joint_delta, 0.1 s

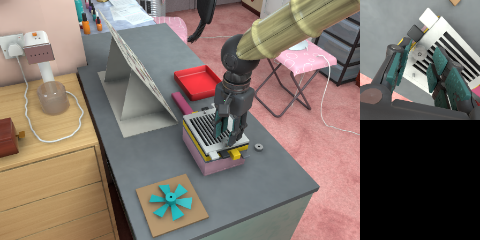R joints 157 -6 5 113 6 -44 92, 660 -135 141, 0 0 -100, 100 2 0, 36. Torso joints 505. Base. Camera 332 394 705, 52 -55 -65, -71 -70 2

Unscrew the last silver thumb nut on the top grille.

R488501501506498519501500 B500500500
